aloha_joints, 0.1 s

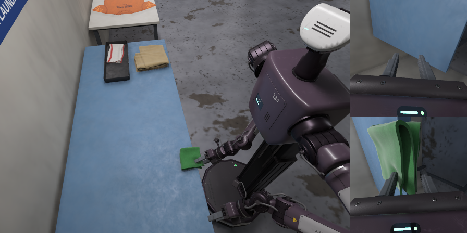R joints -33 -4 -32 85 30 2 -93, 333 -26 -1, 82 4 -57, -57 -3 -82, 48. L joints -17 103 -49 141 29 -42 172, 362 313 227, 71 3 -71, -71 -4 -71, 40. Torso joints 881. Base. Camera 540 447 1105, -8 -60 -80, -99 13 0
[-0.291, 1.800, -0.855, 2.454, 0.504, -0.737, 2.995, 0.36, -0.580, -0.075, -0.564, 1.484, 0.529, 0.043, -1.629, 0.44, 0.881, 0.000, 0.000, 0.000]

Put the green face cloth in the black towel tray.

[-0.291, 1.800, -0.854, 2.454, 0.503, -0.737, 2.996, 0.36, -0.584, -0.072, -0.566, 1.495, 0.531, 0.036, -1.632, 0.40, 0.881, 0.000, 0.000, 0.000]
